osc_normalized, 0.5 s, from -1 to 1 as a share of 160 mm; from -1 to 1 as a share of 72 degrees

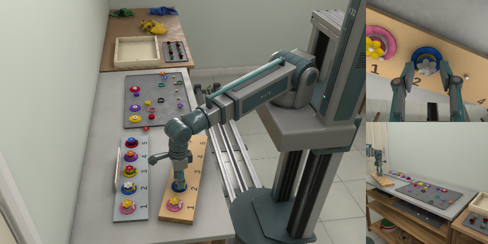R 515 226 61, 0 0 -100, 14 -99 0, 42. Base. Camera 602 1054 944, -10 -80 -59, -99 13 0

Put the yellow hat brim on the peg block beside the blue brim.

[0.001, 0.001, 0.205, 0.000, 0.000, 0.000, 0.11, 0.000, 0.000, 0.000]
